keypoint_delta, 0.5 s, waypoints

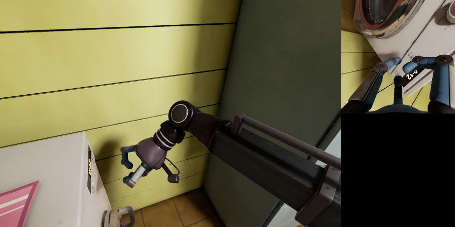R -119 430 295, -66 72 -24, -67 -70 -25, 10, tips 0 0 147, 16 9 108, -16 10 108. Camera 1196, 1 57 82, 100 -1 0

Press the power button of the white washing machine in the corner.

R508500503498497499504504501t500500500i500500500m500500500
